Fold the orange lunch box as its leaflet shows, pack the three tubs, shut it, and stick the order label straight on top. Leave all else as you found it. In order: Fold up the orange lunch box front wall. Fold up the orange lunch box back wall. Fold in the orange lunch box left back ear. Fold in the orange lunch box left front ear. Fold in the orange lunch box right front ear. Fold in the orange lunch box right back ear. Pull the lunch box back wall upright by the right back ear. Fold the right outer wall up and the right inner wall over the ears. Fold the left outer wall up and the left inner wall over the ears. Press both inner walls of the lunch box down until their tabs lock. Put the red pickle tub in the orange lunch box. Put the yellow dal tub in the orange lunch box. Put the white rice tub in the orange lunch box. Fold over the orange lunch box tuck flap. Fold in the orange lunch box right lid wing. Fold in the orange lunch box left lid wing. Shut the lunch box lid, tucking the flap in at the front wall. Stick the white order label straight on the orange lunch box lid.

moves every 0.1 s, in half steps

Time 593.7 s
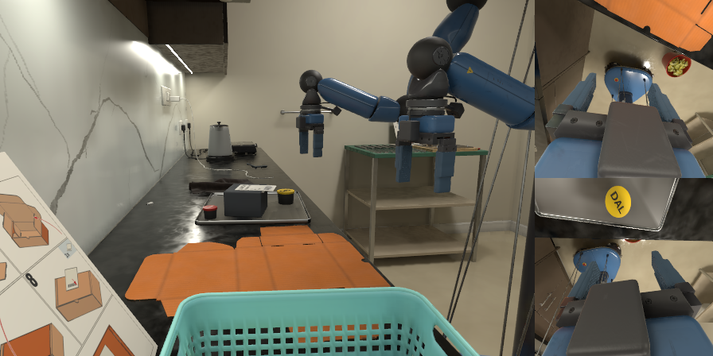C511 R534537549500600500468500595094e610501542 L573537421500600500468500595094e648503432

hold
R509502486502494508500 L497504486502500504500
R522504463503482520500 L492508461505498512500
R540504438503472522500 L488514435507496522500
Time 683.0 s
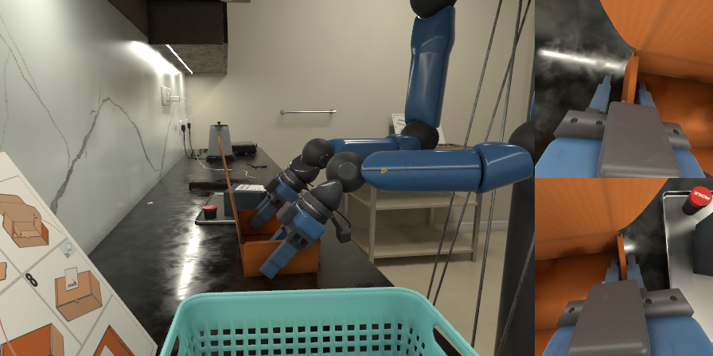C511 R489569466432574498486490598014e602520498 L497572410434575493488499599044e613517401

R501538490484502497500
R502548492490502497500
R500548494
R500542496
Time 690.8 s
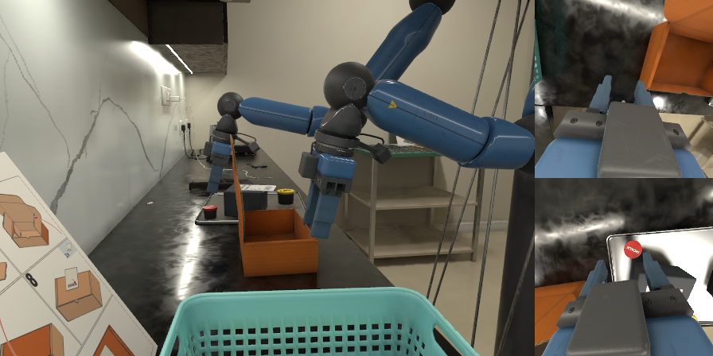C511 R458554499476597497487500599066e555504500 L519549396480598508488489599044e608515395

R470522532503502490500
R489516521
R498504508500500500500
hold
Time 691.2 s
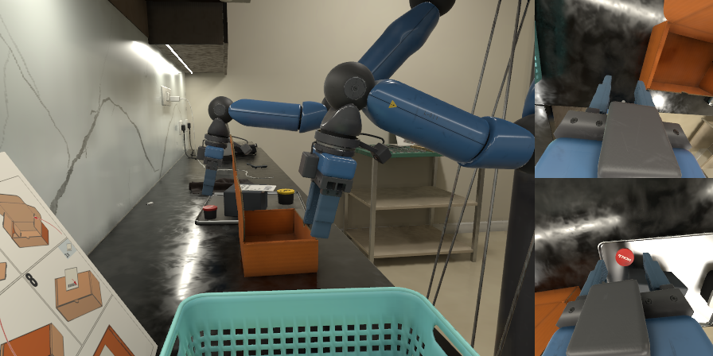C511 R456557503479598498488500599066e548499502 L519549396480598508488490599044e608515395

hold
hold
hold
R502516500
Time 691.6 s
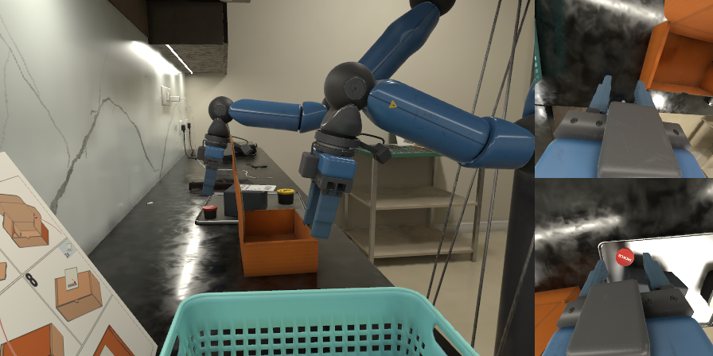C511 R456557503479598498488500599066e548499502 L519549396480598508488490599044e608515395

R504536500
R504552502
R504558502
R504550502500498500500
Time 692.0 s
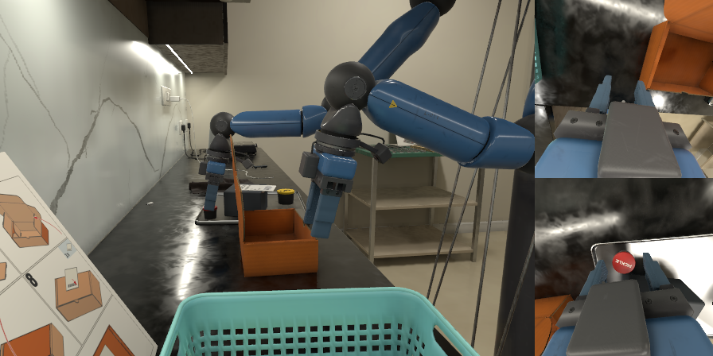C511 R457569503479598498488500599066e548499502 L519549396480598508488490599044e608515395

R502536502
R502518500
hold
hold
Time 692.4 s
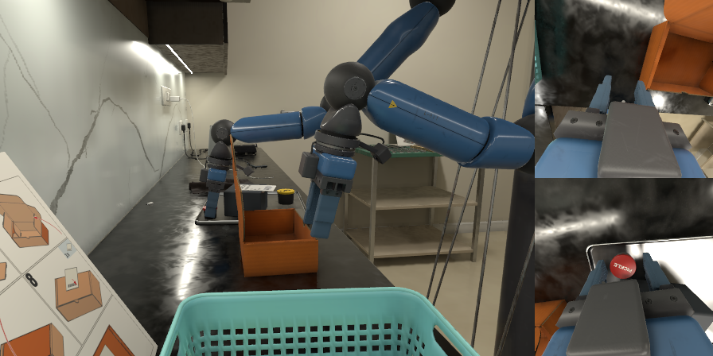C511 R457573503479598497487500599066e547499502 L519549396480598508488490599044e608515395

R500498500500500500460
R500500500500500500460
R500500500500500500460
hold
hold
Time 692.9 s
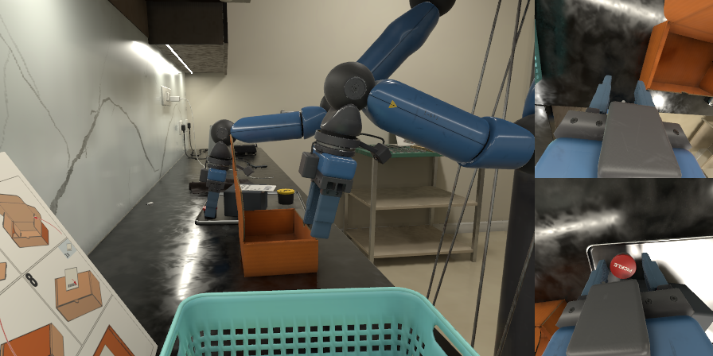C511 R457573503479598497487500599062e547498502 L519549396480598508488490599044e608515395

R500498500500500500460
R500498500500500500460
hold
hold
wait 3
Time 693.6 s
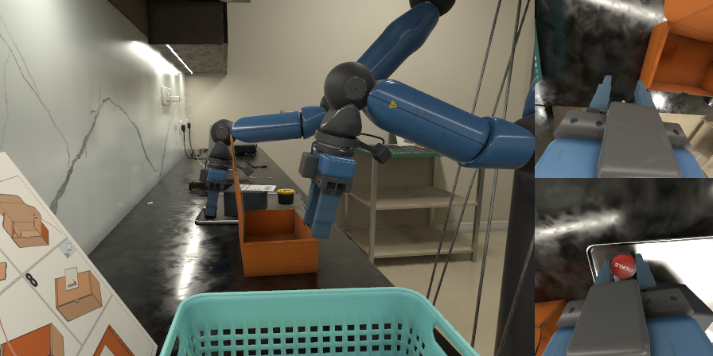C511 R457573503479598497487500599040e547498502 L519549396480598508488490599044e608515395

R500472500
R500442500
R504420496
R509410490
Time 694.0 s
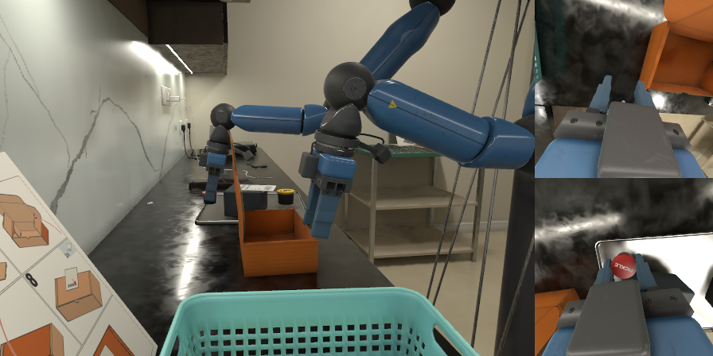C511 R457559503479598497487500599040e549500502 L519549396480598508488490599044e608515395

R530430472
R558464457
R584486467
R599496486
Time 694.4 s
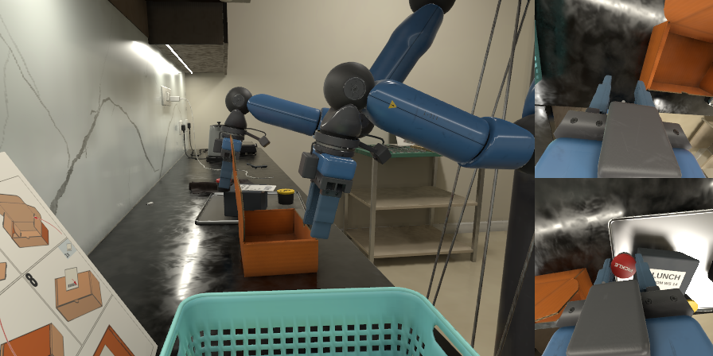C511 R471551496479598498487500599040e560507499 L519549396480598508488489599044e608515395

R605502494
R603502490
R590504465
R572504438
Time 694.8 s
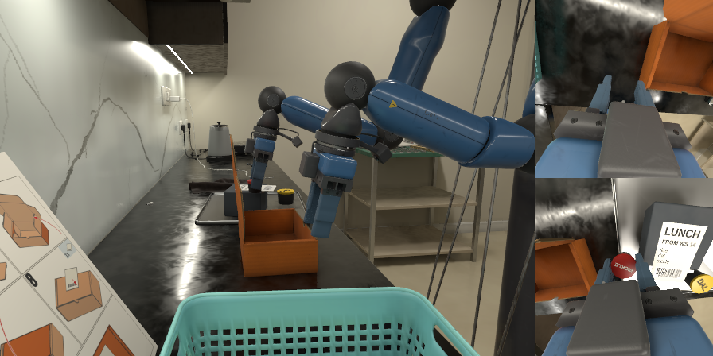C511 R492551490479598497487500599040e579516498 L519549396480598508488490599044e608515395

R551504415
R536506402
R528506399
R526504399
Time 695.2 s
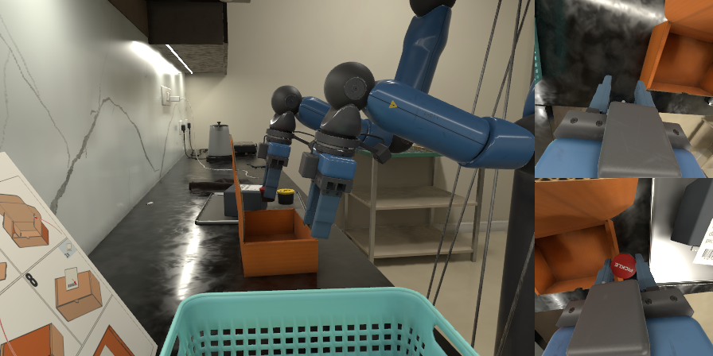C511 R499552472479598498487499599040e585517494 L519549396480598508488490599044e608515395

R528502399
R528502399
R528502399
R525504403
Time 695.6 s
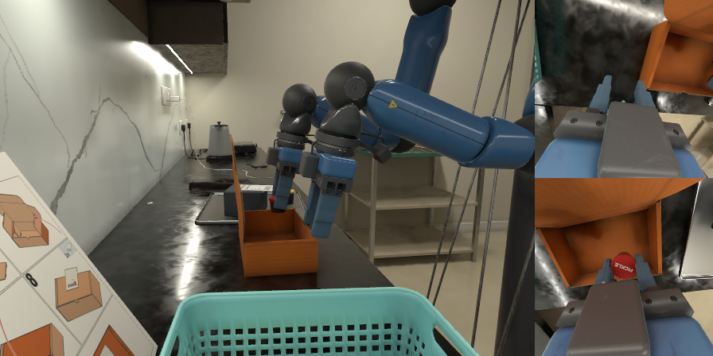C511 R506553447479598498487499599040e585517488 L519549396480598508488490599044e608515395

R520502421
R515500445
R508500472
hold
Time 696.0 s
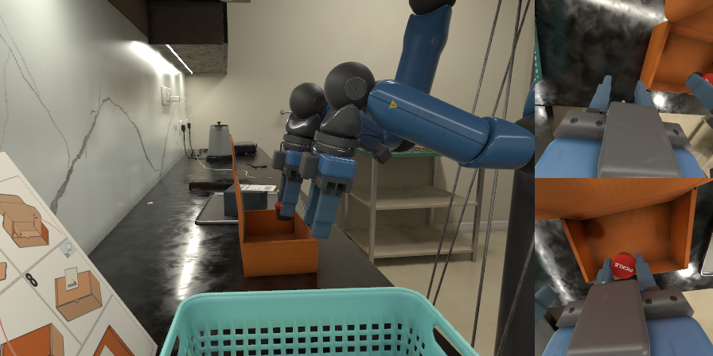C511 R508554436479598498487500599040e583515483 L519549396480598508488490599044e608515395

hold
hold
R502514500
R502530500
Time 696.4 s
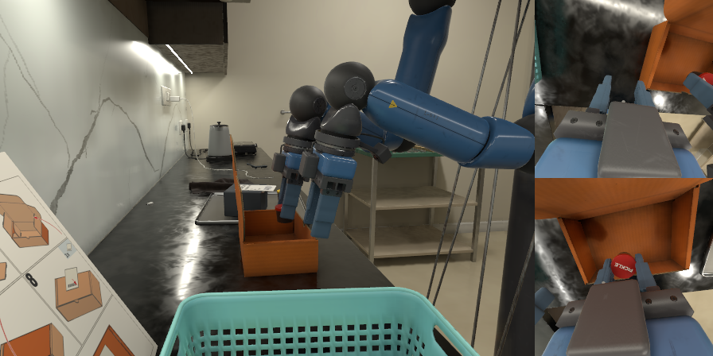C511 R508556437480598498487500599040e583516484 L519549396480598508488490599044e608515395

R500542500
R500550500
R502554500
R502554500
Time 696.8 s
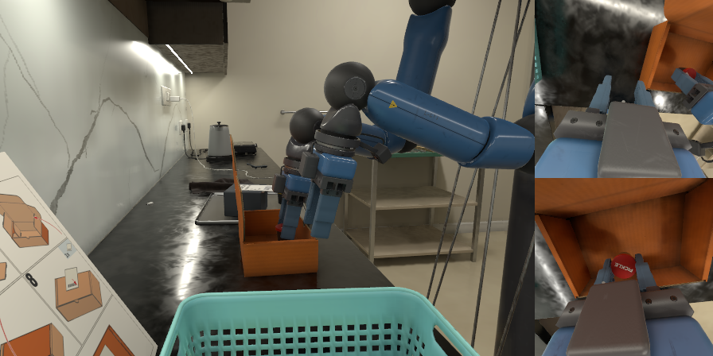C511 R508567436480598498487500599040e585516485 L519549396480598508488490599044e608515395

R502542500
R502528500
R500514500
hold
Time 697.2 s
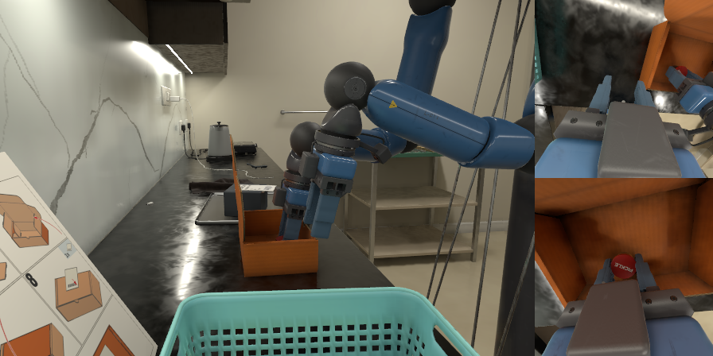C511 R509573436479598497487500599040e585516485 L519549396480598508488490599044e608515395

R500500500
hold
R500500500500500500510
R500500500500500500509
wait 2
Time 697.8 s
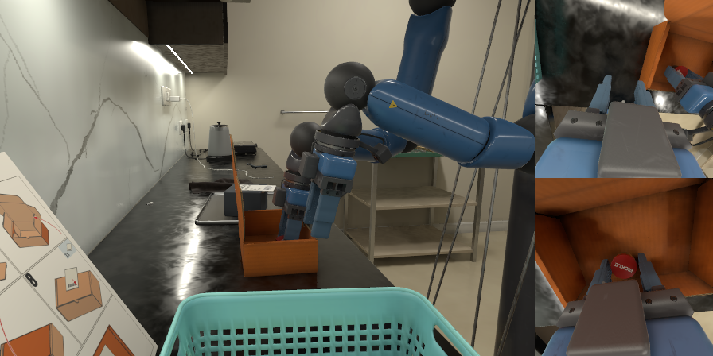C511 R509573436479598497487500599050e585516485 L519549396480598508488490599044e608515395

R500496500
R502480500
R504462500
R504458500
